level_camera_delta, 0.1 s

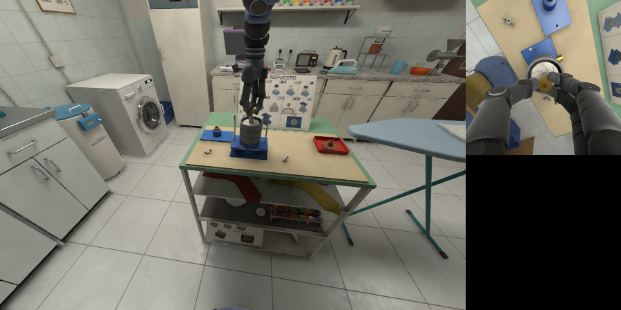R 73 250 595, 1 100 0, 58 0 81, 12, tips 0 -18 176, 15 16 178, -15 16 178. Base. Camera 465, 0 63 78, 100 0 0

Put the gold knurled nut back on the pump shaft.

R501501500500500500488t500512495i500492497m500489496 B500500500
